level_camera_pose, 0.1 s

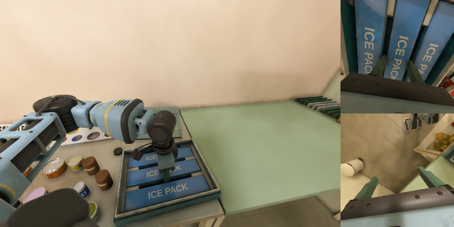R 422 113 -92, 0 100 0, -87 0 49, 110. L -22 420 269, 0 100 0, -23 0 97, 56. Base. Head 30 32. Camera 450, 0 53 85, 100 0 0
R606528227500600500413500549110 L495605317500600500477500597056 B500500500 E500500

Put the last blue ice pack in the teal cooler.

L495605317500600500477500597071
